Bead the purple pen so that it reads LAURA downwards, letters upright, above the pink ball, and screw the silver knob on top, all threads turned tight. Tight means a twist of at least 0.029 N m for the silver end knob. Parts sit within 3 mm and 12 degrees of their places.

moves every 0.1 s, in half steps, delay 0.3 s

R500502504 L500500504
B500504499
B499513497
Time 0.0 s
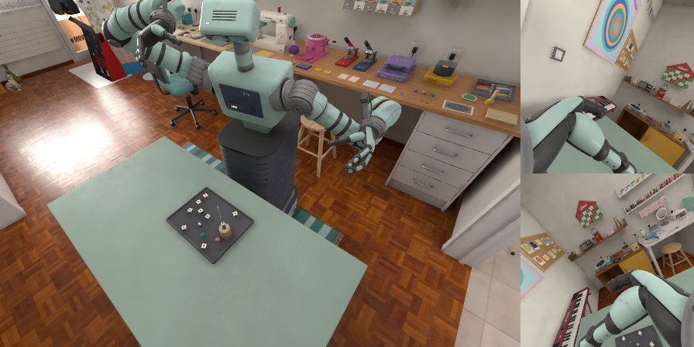C547 R437545400555525420416521449081t513490603i518589604m503590605e372555480 L546599359407529478478505598081t513510603i518411604m503411605e596649435

B497525495
L510506497 B496536492
B495547489
B494555488
B494559487
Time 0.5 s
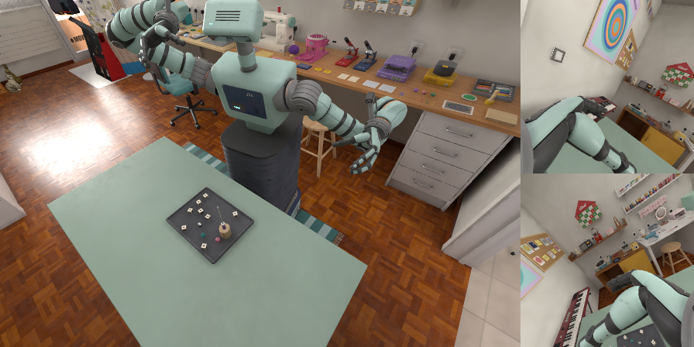C547 R439545399554524420416521450081t513490603i518589604m503590605e377555479 L549598357407529479479505598081t513510603i518411604m503411605e601649431

B494561486
B494561487
B494558488
B494553488
B495545490
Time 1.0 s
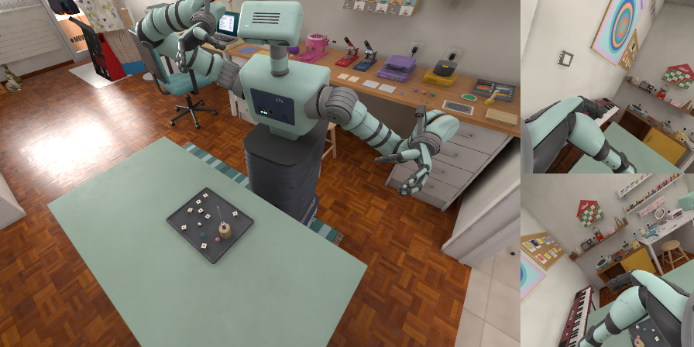C547 R467545387550525417413521454081t513490603i518589604m503590605e404555472 L574599340406529484484504599081t513510603i518411604m503411605e625649414

B497534493
R490502507 B498522495
B499509498
hold
hold
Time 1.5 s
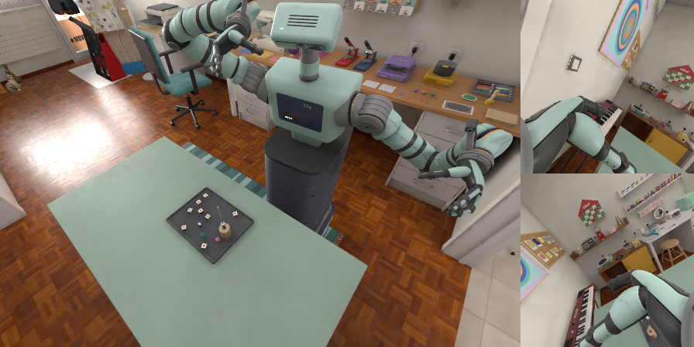C547 R487545377547525415412520458081t513490603i518589604m503590605e427555465 L592599326405528487488504599081t513510603i518411604m503411605e647649397

hold
hold
hold
hold
hold
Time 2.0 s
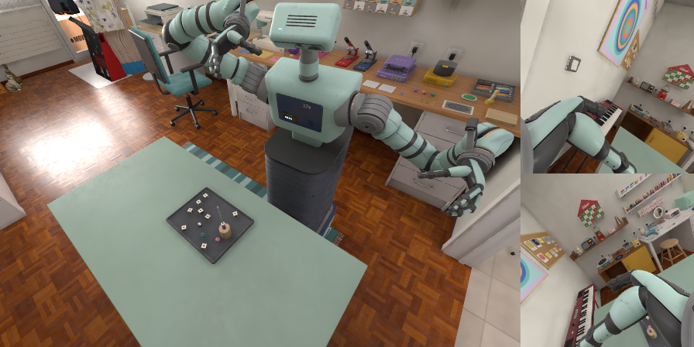C547 R486545378547525415412521458081t513490603i518589604m503590605e429555464 L591599326405529487488505599081t513510603i518411604m503411605e648649396

hold
hold
hold
R502504502500500498500
R502512500504498492500
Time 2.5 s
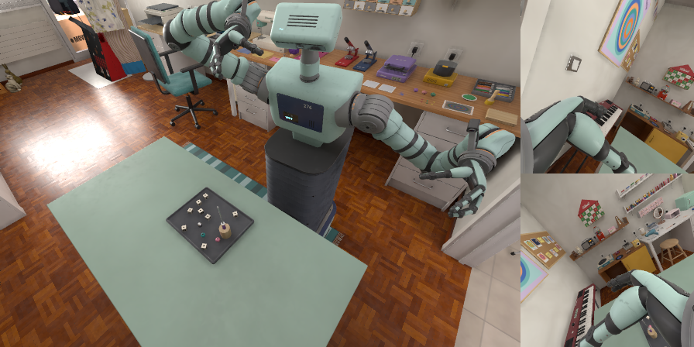C547 R486545378547525415412521458081t513490603i518589604m503590605e430555464 L591599326405529487488504599081t513510603i518411604m503411605e648649396

R502522498509494484500e494508498
R502532496513492475500e492512500
R506542496520492465500e488516495
R510548497524490453500e486522493
R514552499529488443500e482528495
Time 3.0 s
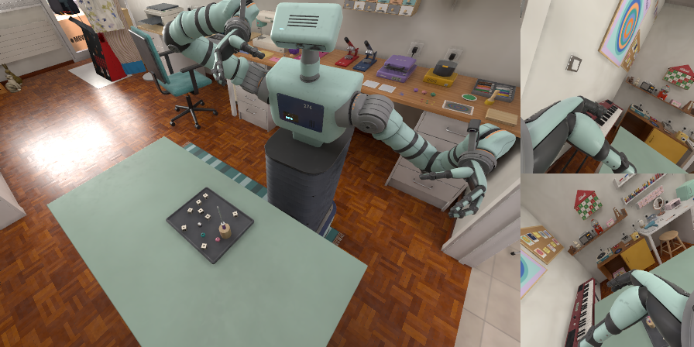C547 R487548377551525418415530457081t513490603i518589604m503590605e429556463 L592599326405529487488504599081t513510603i518411604m503411605e648649396

R516554501533490434500e480534495
R518548503536492422500e480536497
R518540503541496410500e478542499
R514530505545500400500e478546499
R506518502550504392500e478550501
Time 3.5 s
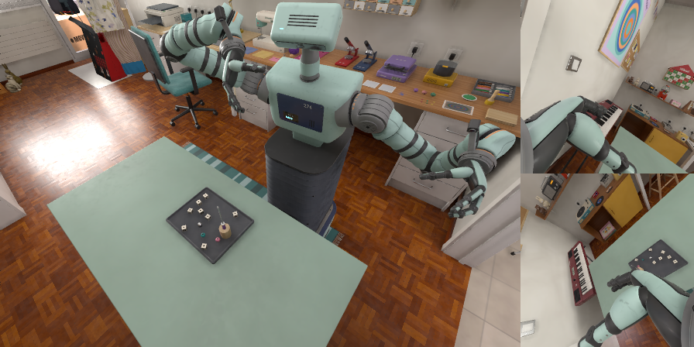C547 R491560376567515427443573463081t513490603i518589604m503590605e424563462 L591599326405529487488504599081t513510603i518411604m503411605e648649396

R494504496556508383500e478550507
R475496487560514377500e478558505
R453492478563520373500e480558509
R430496468567526369500e481560515
R406506457571530367500e483560517
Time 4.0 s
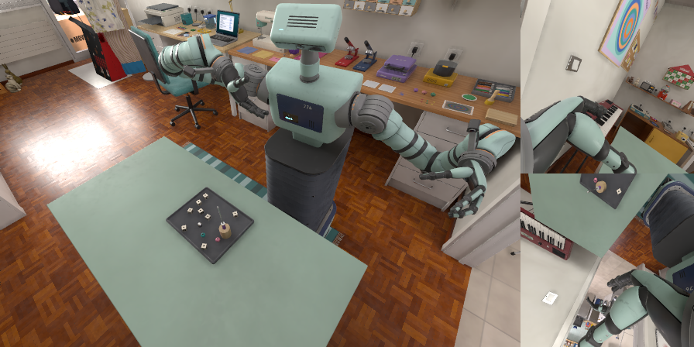C547 R492565374558478422545589509081t513490603i518589604m503590605e418576463 L591599326405529487488504599081t513510603i518411604m503411605e648649396

R386524452571532367500e487556517
R370550451573536368500e489556521
R364574459573538370500e491554528
R363598469571540373500
R371620481566540379500e497544528
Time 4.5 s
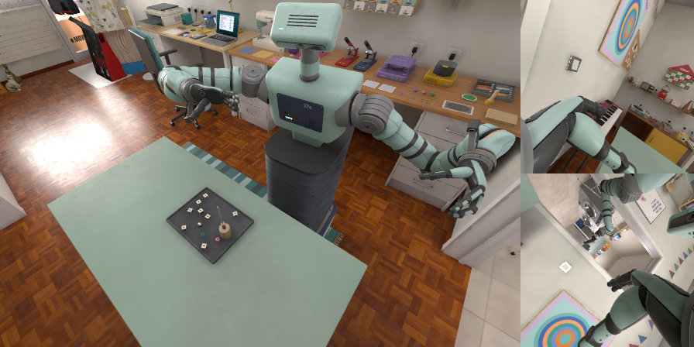C547 R466568362509498400596474509081t513490603i518589604m503590605e413591467 L591599326405529487488504599081t513510603i518411604m503411605e648649396

R384634496564540385500e499542528
R401644513564540393500e498536532
R421644526559540403500e501532528
R438636535555538413500e501526526
R456624542548534422500e503518524
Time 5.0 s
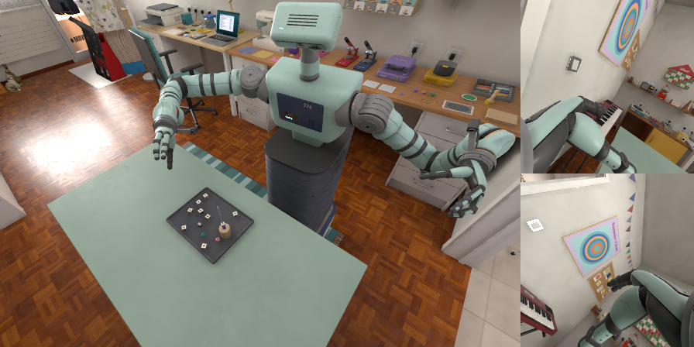C547 R432600357508557418510418444081t513490603i518589604m503590605e412605476 L591599326405529487488504599081t513510603i518411604m503411605e648649396

R472610545544530432500e503516522
R482590543537526442500e503512518
R490576538530520454500e501510514
R494556532524516465500e501506510
R499538524517510477500e502506506
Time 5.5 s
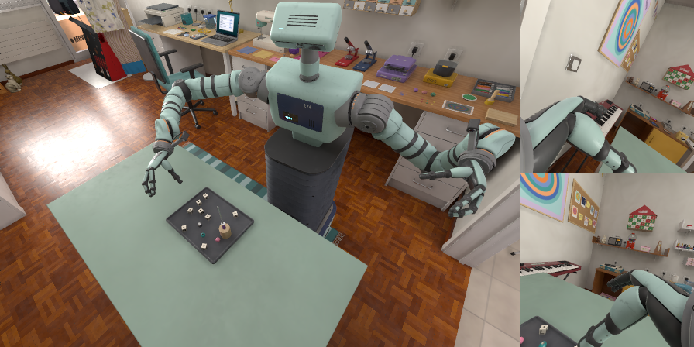C547 R419635367538573443441471425081t513490603i518589604m503590605e412613484 L591599326405529487488504599081t513510603i518411604m503411605e648649396

R501520514511506489500e500500502
R502510506504502496500
R500502502
hold
hold
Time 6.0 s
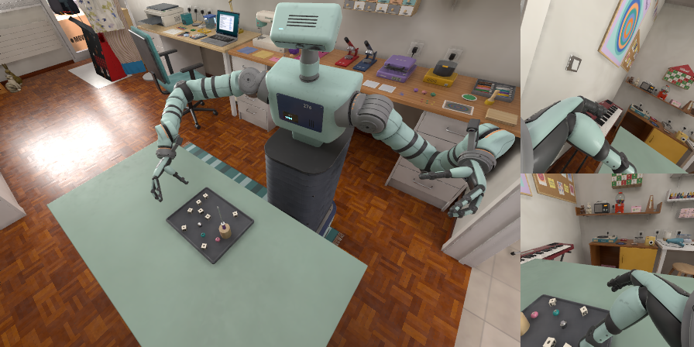C547 R419646374550571450429500430081t513490603i518589604m503590605e413615487 L591599326405529487488504599081t513510603i518411604m503411605e648649396

hold
hold
R502502502
R502502504
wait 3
L480508499498506498500
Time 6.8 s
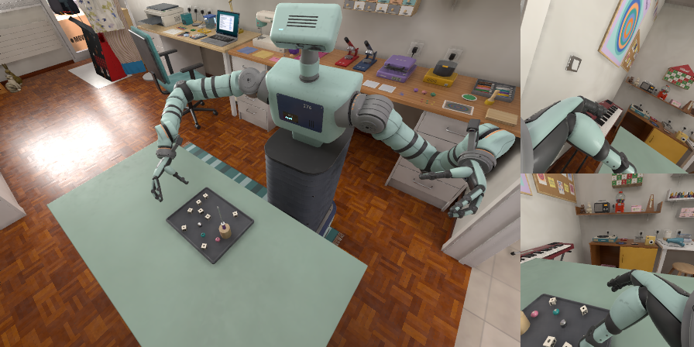C547 R419646374550571450429500429081t513490603i518589604m503590605e413615487 L591599326405529487488504599081t513510603i518411604m503411605e648649396

L456516496498510494500
L432522493499516490500
L416526492497520486500
L406530489497522486500e481486437
L400532489497524486500e476484431
L398532489497524484500e474476429
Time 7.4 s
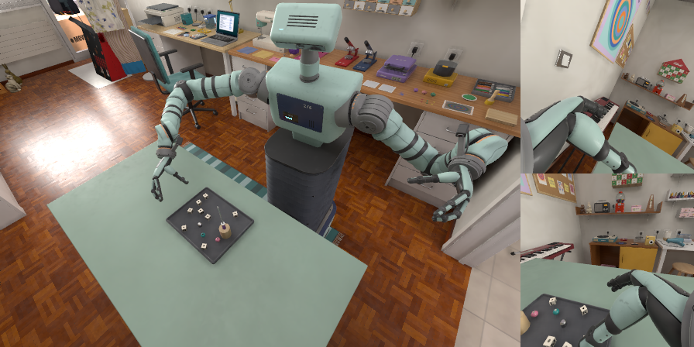C547 R419646374550571450429500429081t513490603i518589604m503590605e413615487 L585601325405532492494505600081t513510603i518411604m503411605e647648392

L398532489497524484500e470472426
R502502502 L398532489497524486500e464472424
L398532489497524486500e456472424
L399532487495524484500e448470425
L398530489495522484500e438472427
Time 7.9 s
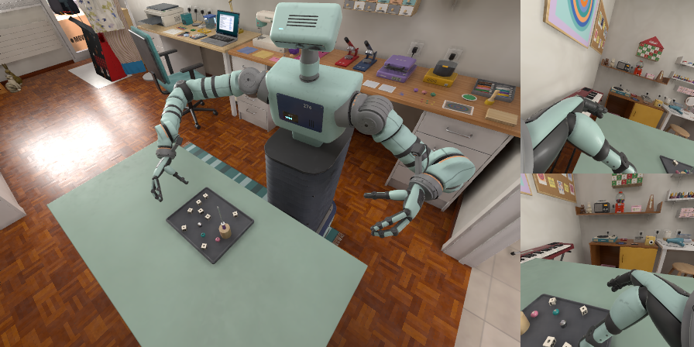C547 R419646374550571450429500429081t513490603i518589604m503590605e413615487 L558610322411545512517507598081t513510603i518411604m503411605e640644374

L398532489497522486500e425480430
L398532489497524486500e415486434
L398532489497524486500e405488441
L400530489495522486500e400490449
L406528491495522486500e400490459
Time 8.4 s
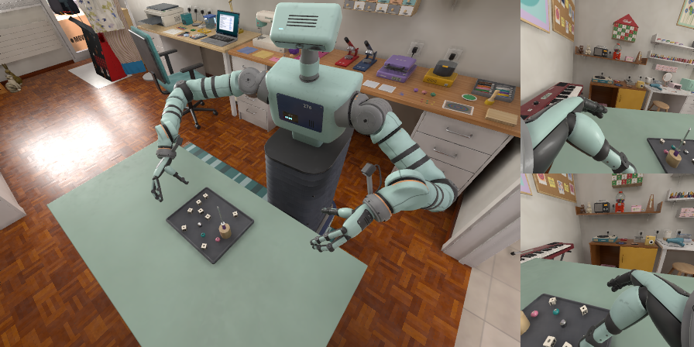C547 R419646374550571450429500429081t513490603i518589604m503590605e413615487 L527620319425559531542506590081t513510603i518411604m503411605e625639355

L416526492497518488500
L436518495496514492500
L458514498496510494500
L480508499
hold
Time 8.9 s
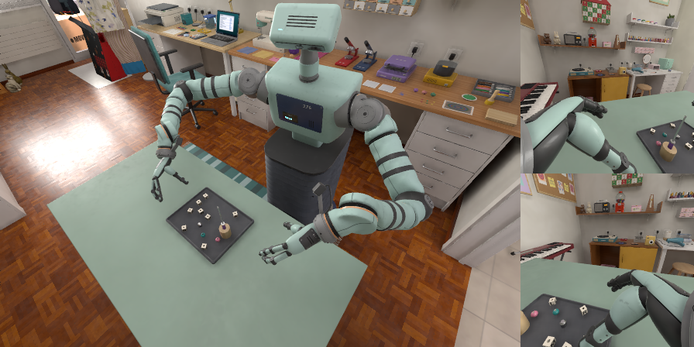C547 R419646374550571450429500429081t513490603i518589604m503590605e413615487 L501628316442569544561501579081t513510603i518411604m503411605e599637343

hold
hold
hold
hold
L504502502
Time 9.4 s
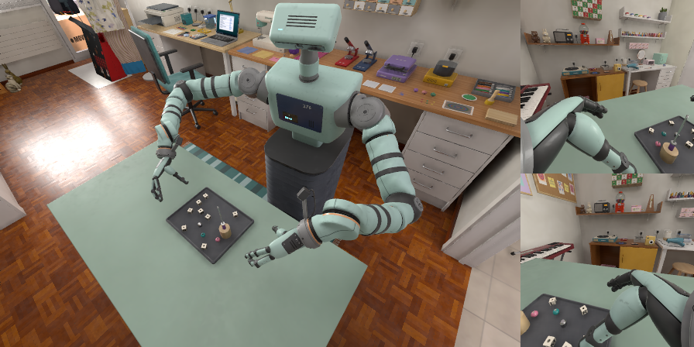C547 R419646374550571450429500429081t513490603i518589604m503590605e413615487 L495630316446571546565500576081t513510603i518411604m503411605e593636342

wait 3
Rm500499500
Ri498500500m500487500
Ri497500500m500460488
Ri496500500m501453471
Ri497500500m502464460
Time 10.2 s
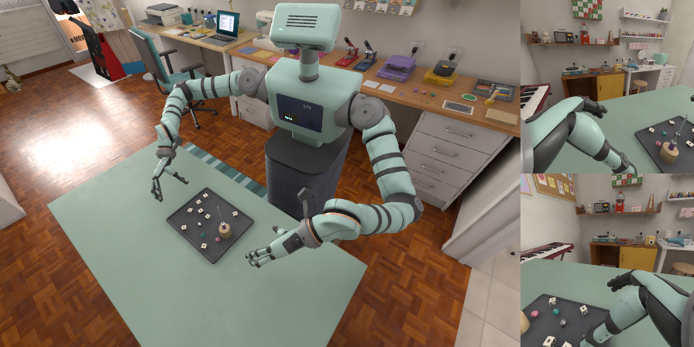C547 R419646374550571450429500429081t513490603i518589604m503589605e413615487 L495630316446571546565500576081t513510603i518411604m503411605e593636342

Ri498500500m502484468
Rm501495484
hold
hold
R508506492500494500500t500505501i500495501m500500499 L491508512t500495501i500505501m500506500
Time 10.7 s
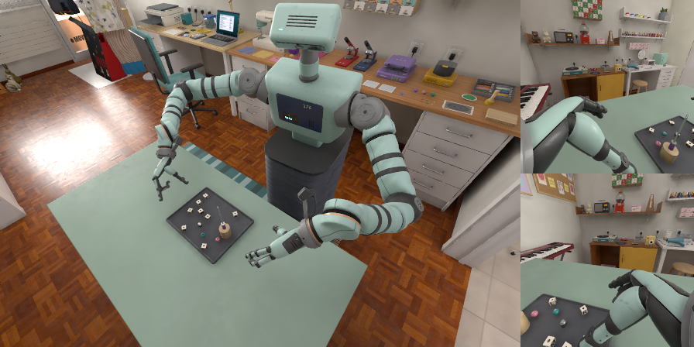C547 R419646374550571450429500429061t513490603i513589604m505538565e413615487 L495630316446571546565500576081t513510603i518411604m503411605e593636342

R515510483500486500500t500511501i500489501 L479518525t500489501i500511501m500511500
R521514473500478500500t500512501i500489501 L466526536t500489501i500512501m500512500
R528518463500472502500t500513500i500488500 L456530546t500488500i500511500m500512500
R532520460500468502500t500512500i500487500 L449536553t500489500i500511500m500512500
R532520458500466500500t500512500i500487500 L447536555t500488500i500511500m500512500
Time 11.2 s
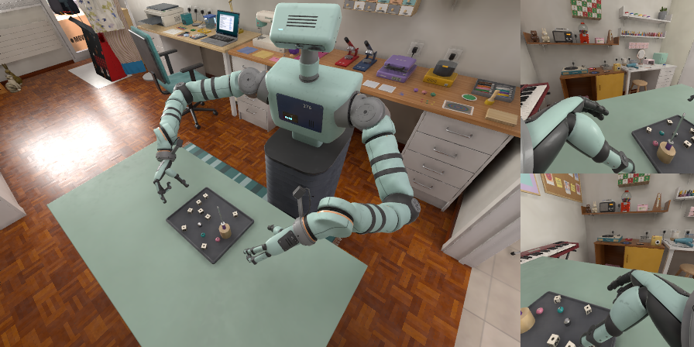C547 R421647371554571454435500424049t513497605i513581605m505537562e413616485 L492633319446571545565500576072t513503605i518419606m503418605e592637342

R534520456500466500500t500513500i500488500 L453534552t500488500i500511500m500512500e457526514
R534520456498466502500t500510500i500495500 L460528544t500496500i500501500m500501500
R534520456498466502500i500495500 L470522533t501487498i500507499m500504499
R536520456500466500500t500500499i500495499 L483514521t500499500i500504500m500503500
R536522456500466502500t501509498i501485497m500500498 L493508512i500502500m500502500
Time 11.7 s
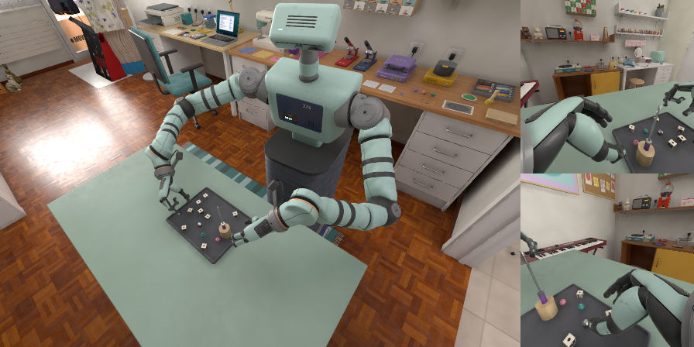C547 R429653360565571473461500408022t513515605i513563605m505537562e415625469 L478642333446571546565500576038t513486605i518436606m503436605e583644345

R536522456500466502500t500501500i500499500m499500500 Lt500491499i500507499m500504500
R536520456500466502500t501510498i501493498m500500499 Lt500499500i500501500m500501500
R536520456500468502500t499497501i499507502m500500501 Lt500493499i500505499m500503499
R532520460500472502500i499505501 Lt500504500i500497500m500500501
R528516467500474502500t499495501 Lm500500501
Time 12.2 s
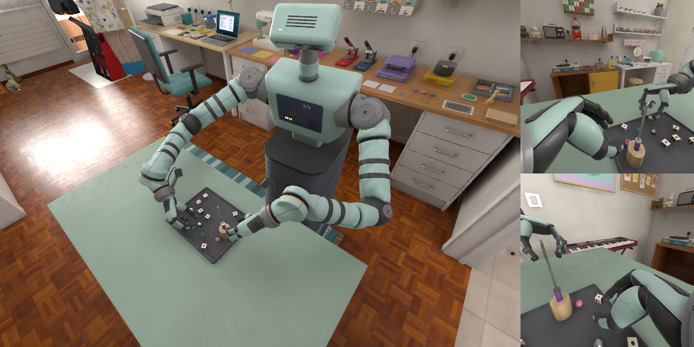C547 R439658348570571496494500400011t513522604i514554604m505537561e423631447 L474644337446571546565500576026t513479604i518442605m504439605e580647347

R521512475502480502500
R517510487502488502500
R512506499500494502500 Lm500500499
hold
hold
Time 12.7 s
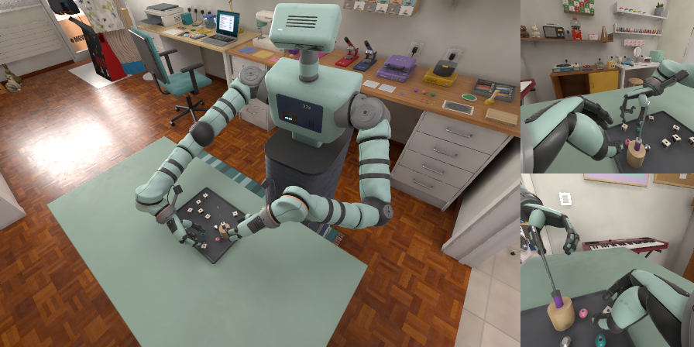C547 R446662339569571513518500402015t513520604i513559605m505537562e441624421 L474644336446571546565500576029t513481604i518440605m504439606e580647347

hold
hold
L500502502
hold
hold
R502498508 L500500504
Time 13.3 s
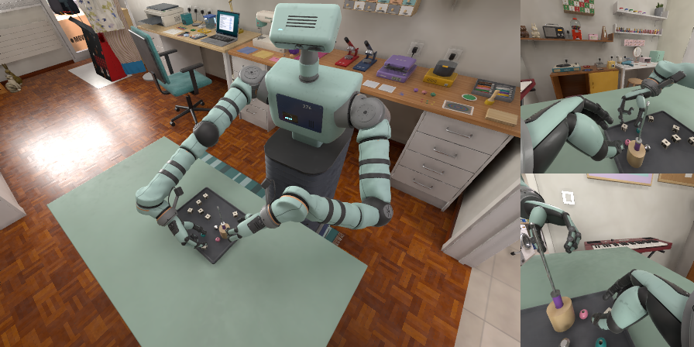C547 R447663338568571514521500402015t513520604i513559605m505537562e447620416 L474644336446571546565500576029t513482604i518439605m504440605e580647347

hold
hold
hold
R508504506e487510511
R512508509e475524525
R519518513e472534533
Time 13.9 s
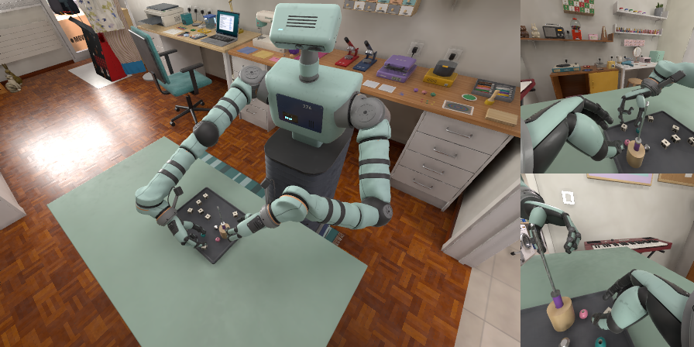C547 R446663338568571514521500402015t513520604i513559605m505537562e447620416 L474644337446571546565500576029t513482604i518439605m504440605e579647347

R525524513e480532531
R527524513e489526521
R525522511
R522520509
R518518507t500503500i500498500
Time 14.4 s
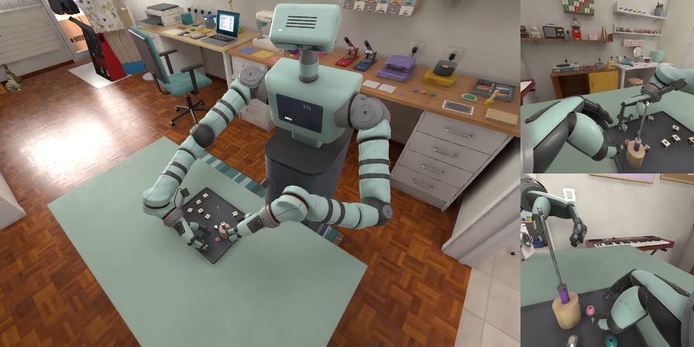C547 R451667340568572515521500402015t513520604i513559605m505537562e441627423 L474644337446571546565500576029t513482604i518439605m504440605e579647347

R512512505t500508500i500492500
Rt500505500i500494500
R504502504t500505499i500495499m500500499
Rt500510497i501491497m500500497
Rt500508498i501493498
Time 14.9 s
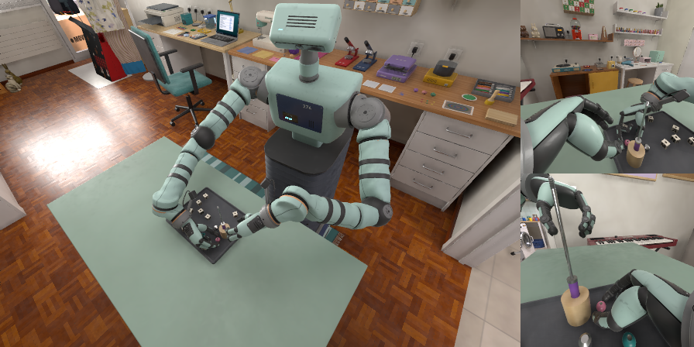C547 R455671341568571514521500402010t513524604i513555605m505537562e440632426 L474644337446571546565500576029t513482604i518439605m504440605e579647347

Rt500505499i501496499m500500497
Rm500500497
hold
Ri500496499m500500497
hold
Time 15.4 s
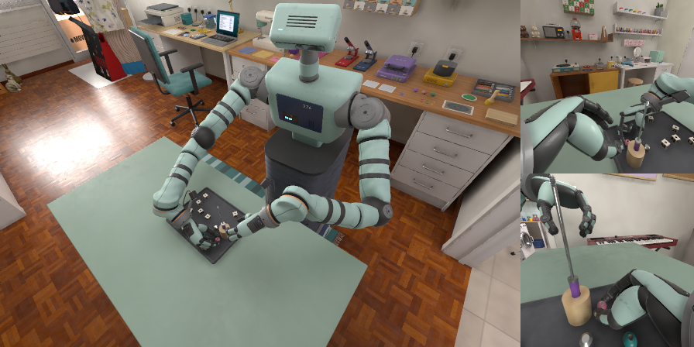C547 R455672341568571515521500402004t513527604i513551605m505537559e440633426 L474644337446571546565500576029t513482604i518439605m504440605e579647347

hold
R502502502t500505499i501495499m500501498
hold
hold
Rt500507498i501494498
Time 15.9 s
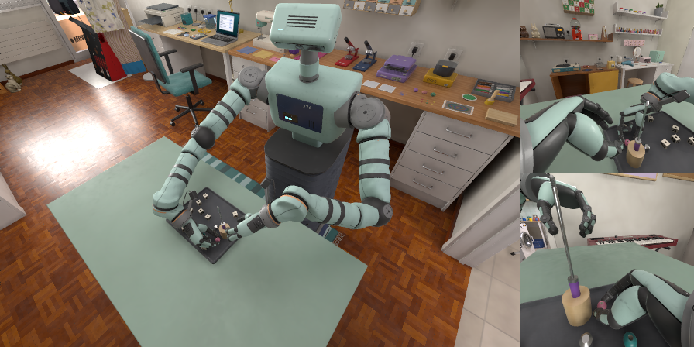C547 R455672341568571515521500402004t513527604i513551605m505537555e440633426 L474644337446571546565500576029t513482604i518439605m504440605e579647347

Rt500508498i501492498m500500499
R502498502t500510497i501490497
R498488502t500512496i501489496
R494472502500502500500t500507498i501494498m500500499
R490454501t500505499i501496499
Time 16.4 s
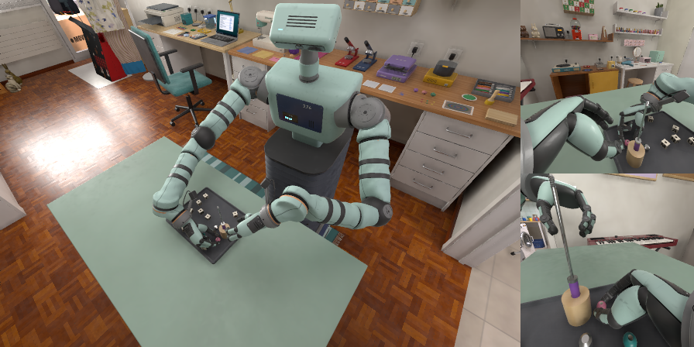C547 R455672341568571515521500402004t514528604i513551605m505538554e440632426 L474644337446571546565500576029t513482604i518439605m504440605e579647347

R490444505500508500500m500500501
R493442510500518500500
R497448516500524500500t500507498i500493498
R501454518498528500500t501508498i501492498
R505460518498532500500t501510497i502490497m500500499
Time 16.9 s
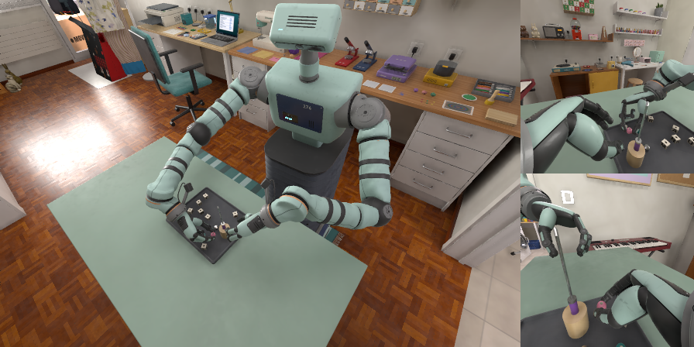C547 R453661340569572511516501401004t513528604i513551605m505538553e436629428 L474644337446571546565500576029t513482604i518439605m504440605e579647347

R507462520500534498500t501511496i502489496e459470550
R507462520500534498500t501512496i502488495
R509462520500534500500t501513496i502487495
R509462520500534500500
R509462520500534498500t501514495
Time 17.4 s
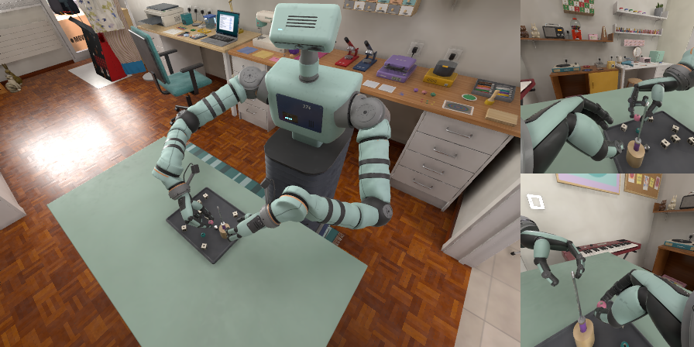C547 R453648344569572490486500401003t514528604i514551605m505538553e423625444 L474644337446571546565500576029t513482604i518439605m504440605e579647347

R509462518500534498500
R509464518500534498500
R509466518500532500500
R509468516500528500500
R507474512500524498500t501511496i501489496
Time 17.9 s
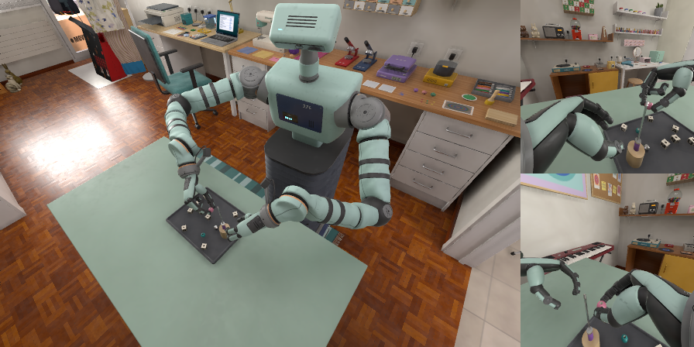C547 R455639348563572470457500410003t514529604i514550605m505538553e416613454 L474644337446571546565500576029t513482604i518439605m504440605e579647347

R506482508500518500500t501506498i500494498
R504490506500510500500t501505499i500495499
hold
Rm500500501
Rt500506498
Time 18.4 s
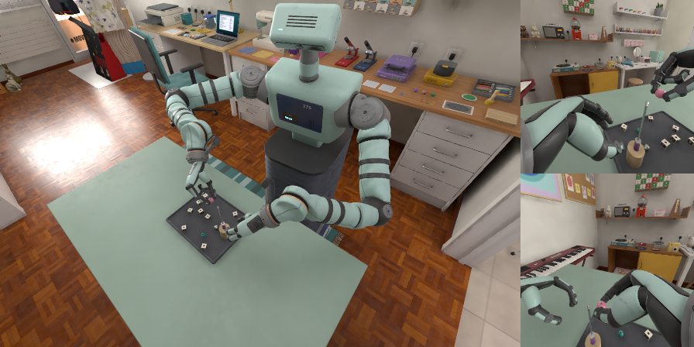C547 R457630351553572455436500423004t514528604i513551605m505538553e415609456 L474644337446571546565500576029t513482604i518439605m504440605e579647347

hold
hold
hold
hold
R502502500
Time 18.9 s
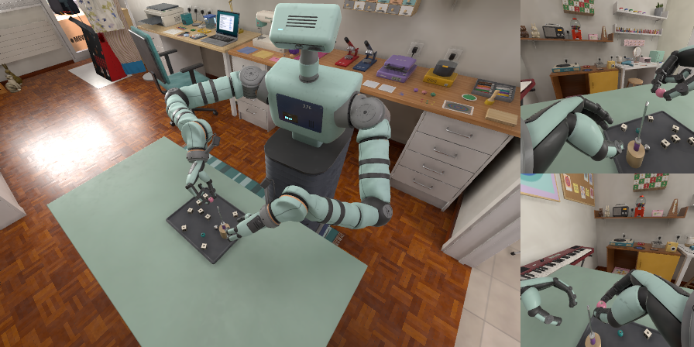C547 R456630352553571455435500424004t514528604i513551605m506538554e415608456 L474644337446571546565500576029t513482604i518439605m504440605e579647347

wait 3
R510500497
R519500489
R523502485
R523502485
R516504491
